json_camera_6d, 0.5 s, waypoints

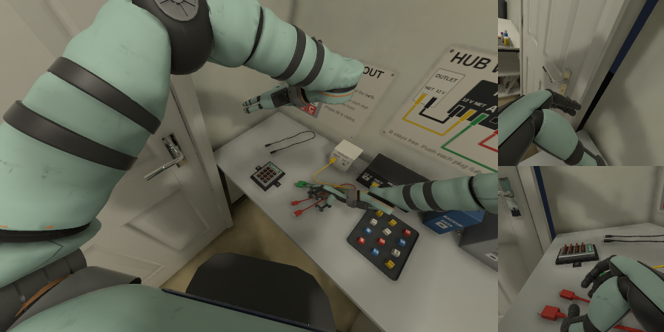R 229 133 606, -73 60 33, -36 -74 56, 17, tips 14 19 90, 14 60 92, 5 37 63. L 36 -192 469, -23 -36 91, 88 -47 4, 81, tips 13 10 103, 18 -89 104, 3 -90 105. Base. Head 11 49. Camera 616, -2 -60 -80
{"right": {"position": [0.229, 0.133, 0.606], "rotation": [-0.584, -0.291, -0.758, -0.362, -0.742, 0.564], "gripper": 0.017, "thumb": [0.014, 0.019, 0.090], "index": [0.014, 0.060, 0.092], "middle": [0.005, 0.037, 0.063]}, "left": {"position": [0.036, -0.192, 0.469], "rotation": [-0.408, -0.810, -0.422, 0.884, -0.466, 0.039], "gripper": 0.081, "thumb": [0.013, 0.010, 0.103], "index": [0.018, -0.089, 0.104], "middle": [0.003, -0.090, 0.105]}, "base": [0.000, 0.000, 0.000], "head": [0.192, 0.851]}

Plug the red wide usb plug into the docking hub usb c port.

{"right": {"position": [0.182, 0.180, 0.632], "rotation": [-0.557, -0.267, -0.787, -0.430, -0.717, 0.548], "gripper": 0.017, "thumb": [0.014, 0.019, 0.090], "index": [0.014, 0.060, 0.091], "middle": [0.005, 0.037, 0.063]}, "left": {"position": [0.036, -0.192, 0.468], "rotation": [-0.409, -0.810, -0.421, 0.884, -0.466, 0.039], "gripper": 0.081, "thumb": [0.013, 0.010, 0.103], "index": [0.018, -0.089, 0.104], "middle": [0.003, -0.089, 0.105]}, "base": [0.000, 0.000, 0.000], "head": [0.192, 0.851]}
